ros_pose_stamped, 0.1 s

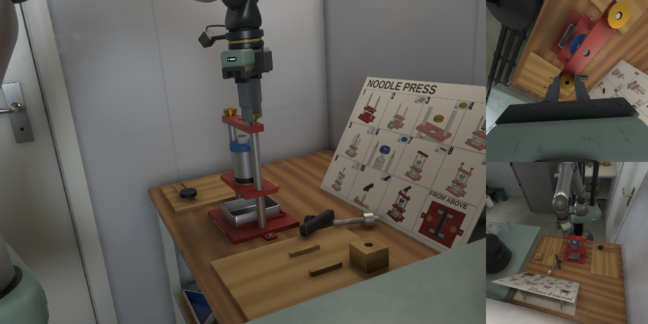R 537 -207 251, 0 0 -100, 94 35 0, 27. Base. Camera 10 -795 395, 61 73 -29, 74 -66 -10
pose: {position: {x: 0.5371, y: -0.2068, z: 0.2507}, orientation: {x: 0.570, y: 0.822, z: 0.000, w: 0.000}}
gripper: {position: 0.0270}
base: {forward: 0.0000, left: 0.0000, turn_left: 0.000}

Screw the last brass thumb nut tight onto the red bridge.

pose: {position: {x: 0.5374, y: -0.2068, z: 0.2458}, orientation: {x: 0.570, y: 0.821, z: 0.001, w: 0.000}}
gripper: {position: 0.0173}
base: {forward: 0.0000, left: -0.0001, turn_left: 0.000}
